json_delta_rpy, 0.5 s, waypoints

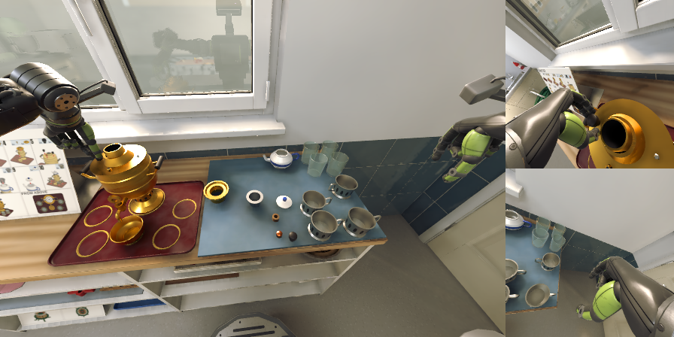R 341 -441 303, -1 -1 -100, 88 -48 0, 38, tips 15 10 124, 15 84 125, 6 43 74, -10 40 66, -22 39 60. L 550 408 245, 0 0 -100, -61 -79 0, 28, tips 15 -25 124, 24 -68 125, 6 -68 126, -9 -40 66, -21 -39 59. Base. Head -6 42. Camera 104 -8 545, 74 -7 -67, -10 -100 0

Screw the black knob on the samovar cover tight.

{"right": {"position": {"x": 0.1, "y": -0.1, "z": 0.0}, "rotation": {"roll": 0.1, "pitch": 0.0, "yaw": 0.0}, "grip": 0.40, "thumb": {"thumb_x": 0.0, "thumb_y": 0.1, "thumb_z": 0.0}, "index": {"index_x": 0.3, "index_y": -0.3, "index_z": 0.0}, "middle": {"middle_x": 0.0, "middle_y": 0.0, "middle_z": 0.1}, "ring": {"ring_x": 0.0, "ring_y": 0.1, "ring_z": -0.5}, "little": {"little_x": 0.2, "little_y": 0.0, "little_z": 0.1}}, "left": {"position": {"x": 0.7, "y": -0.6, "z": 0.1}, "rotation": {"roll": 0.1, "pitch": 0.4, "yaw": -2.3}, "grip": 0.21, "thumb": {"thumb_x": 0.1, "thumb_y": -4.5, "thumb_z": -0.2}, "index": {"index_x": 0.1, "index_y": 4.1, "index_z": -0.8}, "middle": {"middle_x": 0.0, "middle_y": 4.7, "middle_z": -0.8}, "ring": {"ring_x": 0.0, "ring_y": 0.0, "ring_z": 0.2}, "little": {"little_x": 0.3, "little_y": 0.0, "little_z": -0.5}}, "base": {"forward": 0.0, "left": 0.1, "turn_left": 0.0}}
